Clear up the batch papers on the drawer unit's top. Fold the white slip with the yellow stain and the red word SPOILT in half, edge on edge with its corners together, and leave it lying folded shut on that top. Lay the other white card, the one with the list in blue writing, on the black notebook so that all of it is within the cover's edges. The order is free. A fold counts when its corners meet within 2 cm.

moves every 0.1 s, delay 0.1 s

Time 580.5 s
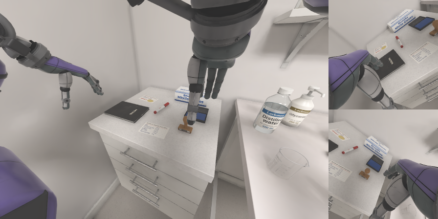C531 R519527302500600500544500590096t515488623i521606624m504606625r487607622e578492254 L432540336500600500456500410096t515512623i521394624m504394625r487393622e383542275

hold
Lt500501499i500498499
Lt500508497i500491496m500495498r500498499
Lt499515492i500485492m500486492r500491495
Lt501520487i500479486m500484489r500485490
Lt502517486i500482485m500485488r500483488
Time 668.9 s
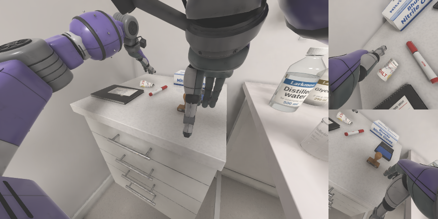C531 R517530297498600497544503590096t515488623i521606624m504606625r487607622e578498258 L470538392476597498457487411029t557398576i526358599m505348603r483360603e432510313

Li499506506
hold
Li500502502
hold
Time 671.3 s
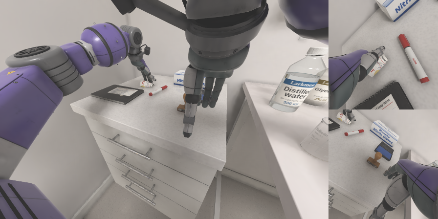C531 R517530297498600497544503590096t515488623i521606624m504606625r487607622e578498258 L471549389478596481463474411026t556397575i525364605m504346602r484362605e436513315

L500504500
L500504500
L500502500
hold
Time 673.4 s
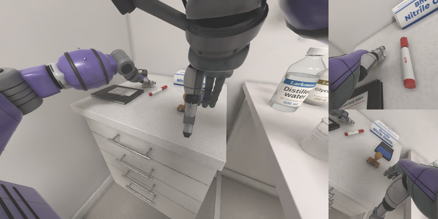C531 R517530297498600497544503590096t515488623i521606624m504606625r487607622e577498258 L474559388505599512477513403027t555397575i525363604m504346602r484362604e412523307

L497481503493502505500r501503502e514493507
L494474503491503508500r500500501
L492470502490504510500r500498500
L490470501489504511500r500498499
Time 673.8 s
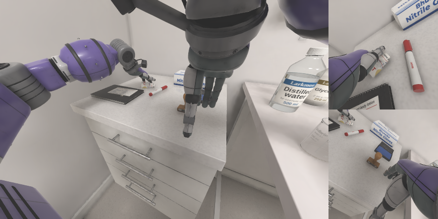C531 R517530297498600497544503590096t515488623i521606624m504606625r487607622e578499258 L472551388497600501473500404026t555397575i525364605m504346602r484364606e420518310

L491476501491503509500
L496489501
hold
L500500500
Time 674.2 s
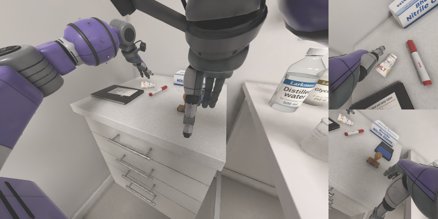C531 R517530297498600497544503590096t515488623i521606624m504606625r487607622e578499258 L469543388487599491470488405026t555397575i525364605m504346602r484363605e426513312

L502500500499499499500
L508499500498496498500
L515499499497492497500
L521498499495488495500
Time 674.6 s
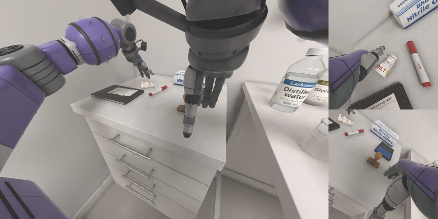C531 R517530297498600497544503590096t515488623i521606624m504606625r487607622e578499258 L471543388489599489474486404026t555397575i525364605m504346602r484363605e429512312

L525498499494487494500
L526498499494486494500
L525499498494486495500
L521503498495488495500
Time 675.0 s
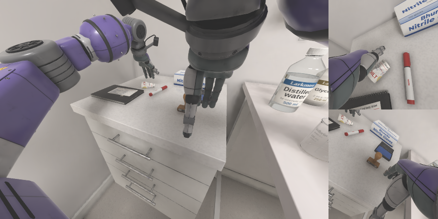C531 R517530297498600497544503590096t515488623i521606624m504606625r487607622e578498258 L482542387501598479492479403026t555397575i525364605m504346602r484363605e440510315

L515507498496492496500
L508509499497496498500
L503508499499498499500
L500504500
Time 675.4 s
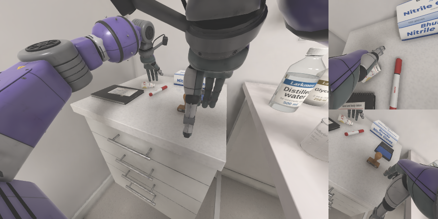C531 R517530297498600497544503590096t515488623i521606624m504606625r487607622e578498258 L488545386508596474501474404026t555397575i525364605m504346602r484363605e443511315

hold
hold
hold
L500502499
L500504498
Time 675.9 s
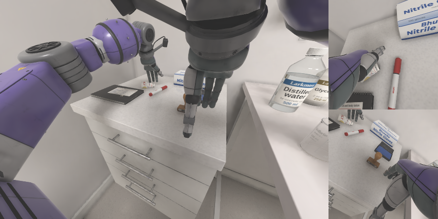C531 R517530297498600497544503590096t515488623i521606624m504606625r487607622e578499258 L488546386509596474502474403026t555397575i525364605m504346602r484363605e442512315

L500505499499501500500
L500506500
L500506500
L500506500
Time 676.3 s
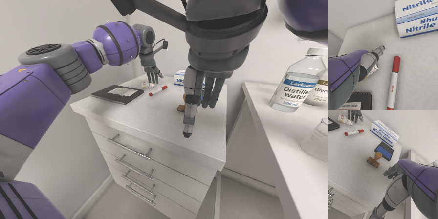C531 R517530297498600497544503590096t515488623i521606624m504606625r487607622e578498258 L488548386508596473501473404026t555397575i525364605m504346602r484363605e441513315

L500505500
L500505500
L500504500
hold
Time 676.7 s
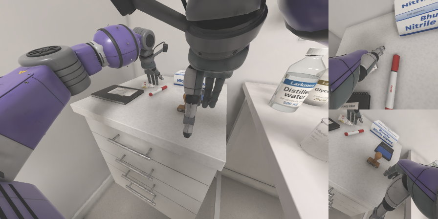C531 R517530297498600497544503590096t515488623i521606624m504606625r487607622e578499258 L488550386508596474501473404026t555397575i525364605m504346602r484362605e441513316

hold
L500504499504499500500
L500507498508498499500
L500510498511498497500
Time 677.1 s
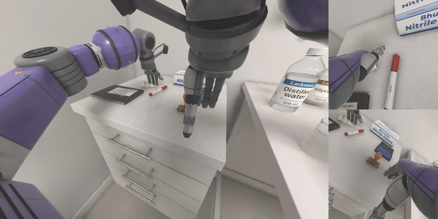C531 R517530297498600497544503590096t515488623i521606624m504606625r487607622e578499258 L488551386509598480502480402026t555397575i525364605m504346602r484362604e436514315

L501512497513498497500e471512495
L501513497515498497500
L501513498515499496500
L501512499515499496500
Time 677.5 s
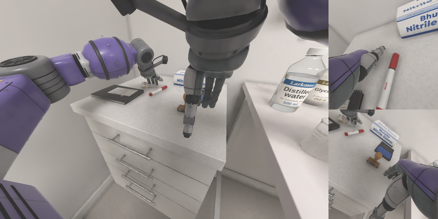C531 R517530297498600497544504590096t515488623i521606624m504606625r487607622e578499258 L489556385514599503504503400026t555397575i525364605m504346602r484361604e424519312

L502512499515499496500
L502512500514499497500
L501511500513499497500
L501510501512499496500
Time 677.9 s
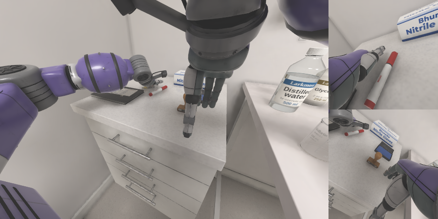C531 R517530297498600497544503590096t515488623i521606624m504606625r487607622e578499258 L490561386518595526506525403026t555397575i525364605m504346602r484361604e418523310

L501509501510499497500
L501505501506500498500
hold
hold
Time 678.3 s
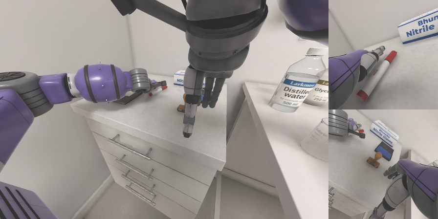C531 R517530297498600497544503590096t515488623i521606624m504606625r487607622e578499258 L490563387521591535508534406026t555397575i525364605m504346602r484361604e416525309

hold
L498491501496500502500
L496482502492501504500
L492477501489503506500
L488478500488505508500e504489500
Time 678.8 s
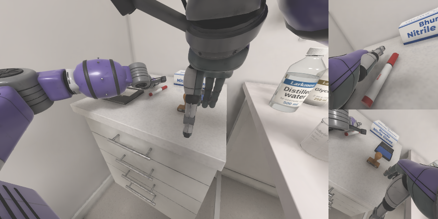C531 R517530297498600497544503590096t515488623i521606624m504606625r487607622e578498258 L489558387517594528505527404026t555397575i525364605m504346602r484362605e417521309

L485480499488506508500
L484482498488507508500
L484483498488507509500
L484483499488506509500
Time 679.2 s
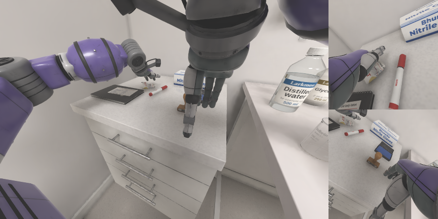C531 R517530297498600497544503590096t515488623i521606624m504606625r487607622e578498258 L482550386507599509494509401026t555397575i525364605m504346602r484362605e420516309

L485483499488506509500
L485484499488507509500
L487487499491505507500
L491491499494503505500
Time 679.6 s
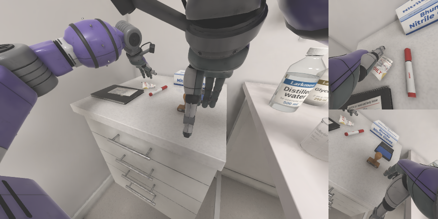C531 R517530297498600497544503590096t515488623i521606624m504606625r487607622e577498258 L475543384494599491484490402026t555397575i525364605m504346602r484362605e425511311

L496495499496502503500
L499499500
hold
hold
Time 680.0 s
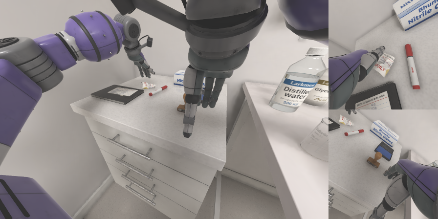C531 R517530297498600497544503590096t515488623i521606624m504606625r487607622e577498258 L473541384491599486482485403026t555397575i525364605m504346602r484362605e427510311

L504502501501496499500
L508505502502491499500
L511508503503486498500
L514509504503484498500
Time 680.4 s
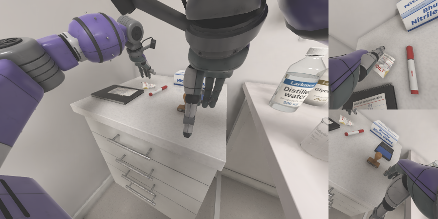C531 R517530297498600497544503590096t515488623i521606624m504606625r487607622e577498258 L476543385494599488494488401026t555397575i525364605m504346602r484362605e429510312

L515510504503483498500
L515510504503483498500
L511510502502487498500
L506510501502492499500
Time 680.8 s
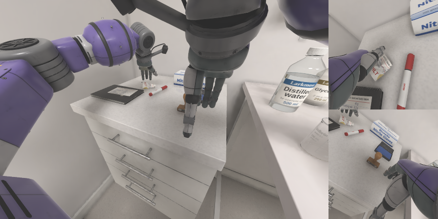C531 R517530297498600497544503590096t515488623i521606624m504606625r487607622e577498258 L482547386500600491517491402026t555397575i525364605m504346602r484362605e434510313

L503511500501496499500e500507502
L502511500e500508503
L500510499
L499506499
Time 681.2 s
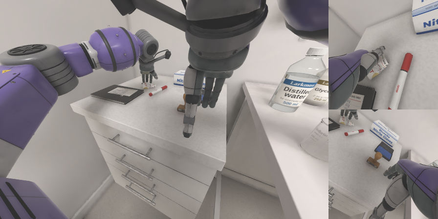C531 R517530297498600497544503590096t515488623i521606624m504606625r487607622e578499258 L483552386501600492521492403026t555397575i525364605m504346602r484362605e434513314

L499504500
hold
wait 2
L501501500
L501503499
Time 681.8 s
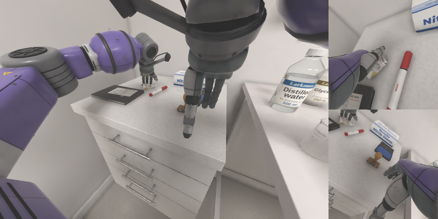C531 R517530297498600497544503590096t515488623i521606624m504606625r487607622e578499258 L483553386501600492521492403026t555397575i525364605m504346602r484362605e433514314

L501505499
L500505500
L500505500
hold
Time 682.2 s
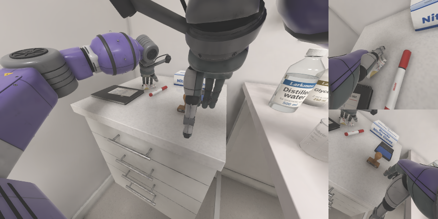C531 R517530297498600497544503590096t515488623i521606624m504606625r487607622e578499258 L483555386501600492521492403026t555397575i525364605m504346602r484362605e433514314

L500502500499500500500
hold
hold
L495502499500506500500
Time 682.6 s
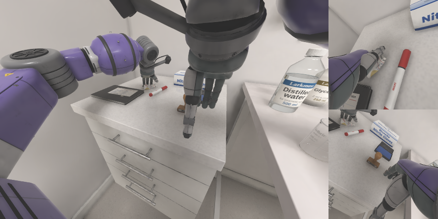C531 R517530297498600497544503590096t515488623i521606624m504606625r487607622e578499258 L483555386501600492521492402027t555397575i525363604m504346602r484362605e433514314

L489502499500513500500
L486502499499515500500
L487501499499515500500
L487501499500515500500
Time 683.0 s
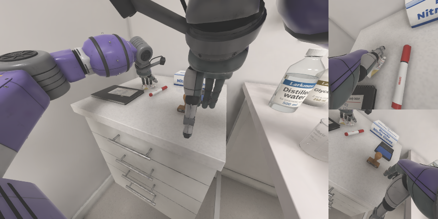C531 R517530297498600497544503590096t515488623i521606624m504606625r487607622e578499258 L479556386499600493503493400027t555397575i525362604m504346602r484362605e425516312

L487502500500514500500
L487502501500514500500
L487501501499515500500
L487501501499515500500
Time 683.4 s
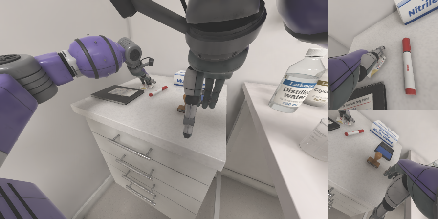C531 R517530297498600497544503590096t515488623i521606624m504606625r487607622e578499258 L473556386497600494481494402027t555397575i525362604m504346602r484362605e419518310

L487502502500514500500
L487502503500514500500
L488502504500515500500
L488502504500515499500
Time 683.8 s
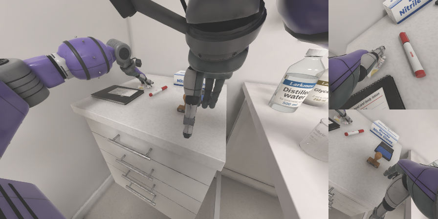C531 R517530297498600497544503590096t515488623i521606624m504606625r487607622e578499258 L468556387496600496459494409027t555397575i525362604m504346602r484362605e415519308

L488501504499514500500e498506501
L489501505499514500500e502505501
L491502505500513500500e504505503
L494501503500509500500e503501503
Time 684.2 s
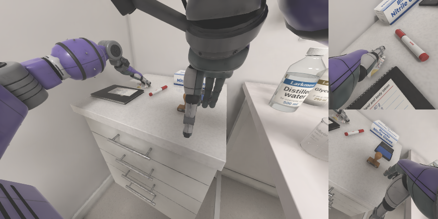C531 R517530297498600497544503590096t515488623i521606624m504606625r487607622e577498258 L463556389496600497440495420027t555397575i525362604m504346602r484362605e415521308

Le502500501
hold
hold
L503491500496496503500
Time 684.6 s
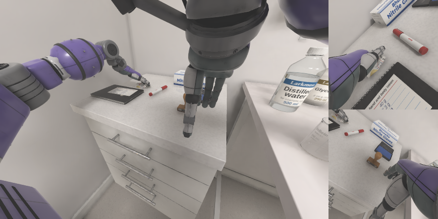C531 R517530297498600497544503590096t515488623i521606624m504606625r487607622e577498258 L462555389496600498436496423027t555397575i525363604m504346602r484362605e415521308

L507481501493493505500
L512477504492489506500
L515480506492486507500
L517489509492486506500
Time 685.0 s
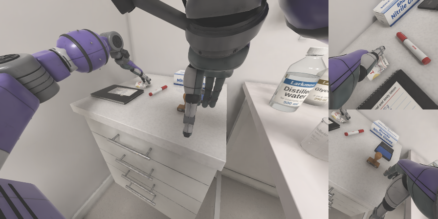C531 R517530297498600497544503590096t515488623i521606624m504606625r487607622e577498258 L465548390491599487447484417026t555397575i525364605m504346602r484362605e429514313

L514498509494489504500
L506502505497495502500
hold
hold
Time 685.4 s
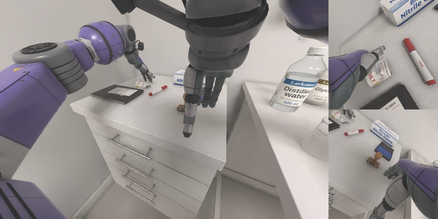C531 R517530297498600497544503590096t515488623i521606624m504606625r487607622e577498258 L469547392488597478459475412026t555397575i525364605m504346602r484362605e440512315

hold
L501504499500499500500
L500507497499498500500
L499508494499498500500
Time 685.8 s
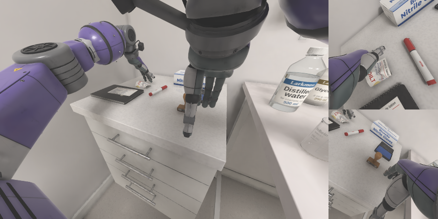C531 R517530297498600497544503590096t515488623i521606624m504606625r487607622e577498258 L470548392488597478459475412026t555397575i525364605m504346602r484362605e439512315

L497507490499498501500
L495504486
L493500484499500500500
L493499485498500500500
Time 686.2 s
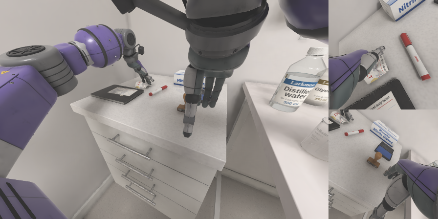C531 R517530297498600497544504590096t515488623i521606624m504606625r487607622e578498258 L468550387488596477462474411026t555397575i525364605m504346601r484362605e429513313

L494499487497500501500
L496499489
L496499491498500501500
L497499494
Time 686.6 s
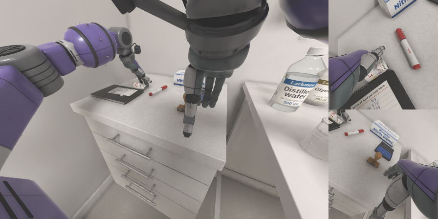C531 R517530297498600497544504590096t515488623i521606624m504606625r487607622e577498258 L466549382487596474462471412027t555397575i525364605m504346601r484362605e425513311

L498499495498500500500
hold
hold
hold
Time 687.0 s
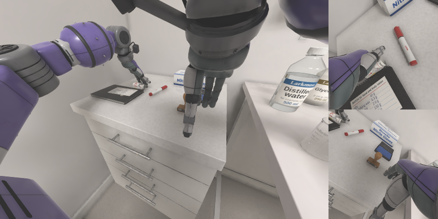C531 R517530297498600497544503590096t515488623i521606624m504606625r487607622e577498258 L465549380487595473462469413027t555397575i525364605m504346601r484362605e424513311

L499504499503500499500
L499507498507500497500
L499509498510500496500
L499511498511500495500
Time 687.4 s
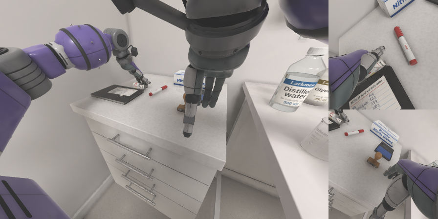C531 R517530297498600497544503590096t515488623i521606624m504606625r487607622e578498258 L465552380490598482461479410027t555397575i525364605m504346601r484362605e417515308

L499512498512500494500
L499512499512500494500
L499512499512500494500
L500512500512500494500
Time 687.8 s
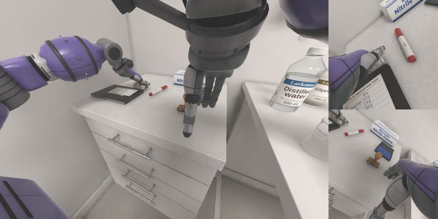C531 R517530297498600497544504590096t515488623i521606624m504606625r487607622e577498258 L465556380499600501460500408027t555397575i525363605m504346602r484362605e406520302

L500511500510500495500
L500508500508500497500
L500505500504500498500
hold
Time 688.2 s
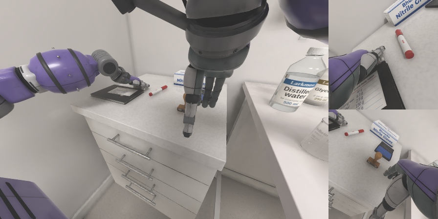C531 R517530297498600497544503590096t515488623i521606624m504606625r487607622e578498258 L465560380505599513461514409027t555397575i525363604m504346602r484362605e401523298

hold
L500503501502500499500
L501505501505500498500
L500506501506500498500
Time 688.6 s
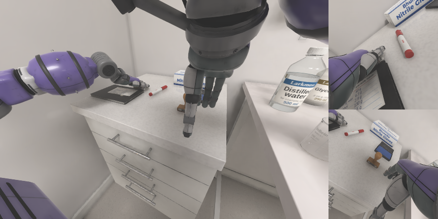C531 R517530297498600497544503590096t515488623i521606624m504606625r487607622e577498258 L465560381507598517461519410027t555397575i525363604m504346602r484362605e400524297

L500506501506500497500
L501506501506500497500
L500506501506500497500
L501505501505500498500
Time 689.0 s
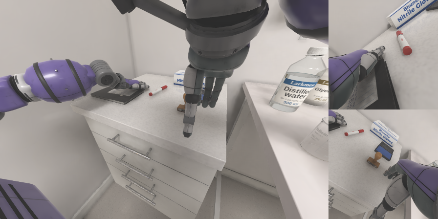C531 R517530297498600497544503590096t515488623i521606624m504606625r487607622e577498258 L465563382511596527462529412027t555397575i525363604m504346602r484362605e397526295

L501505501504500498500
L500504500503500499500
L500503500502500499500
hold
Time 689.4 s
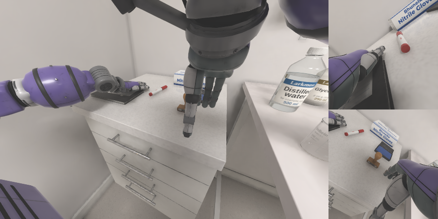C531 R517530297498600497544503590096t515488623i521606624m504606625r487607622e577498258 L466564382513594532463534414027t555397575i525363604m504346602r484362605e396528294

hold
hold
L499497500494500503500
L499491499489500505500
L499486498486500506500e512490512
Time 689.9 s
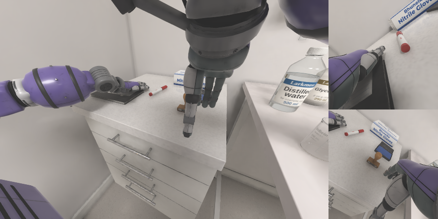C531 R517530297498600497544503590096t515488623i521606624m504606625r487607622e578498258 L465563382511596527462529412027t555397575i526362604m504346602r484362605e398526296

L499481498485500507500e516489514
L497474500485500507500
L494467503485500507500
L490463505486500507500
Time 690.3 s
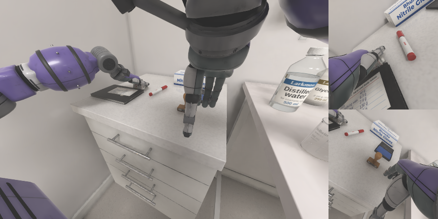C531 R517530297498600497544503590096t515488623i521606624m504606625r487607622e577498258 L464554381501600505460505408026t555397575i525364605m504346602r484362605e406519302

L489464505487500506500
L494477503492500504500
hold
hold
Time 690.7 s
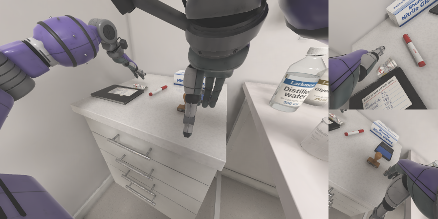C531 R517530297498600497544503590096t515488623i521606624m504606625r487607622e577498258 L460542381494599489460488409026t555397575i525364605m504346602r484362605e414513306

L499499500500500500500
hold
L499499501
hold
